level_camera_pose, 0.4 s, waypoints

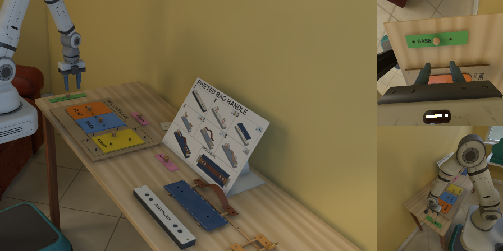R -454 876 1910, 1 100 -1, 82 0 58, 44. Camera 955, 4 47 88, 100 -9 0
R386719727501600499582500558044

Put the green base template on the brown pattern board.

R378726737501600500582499558044
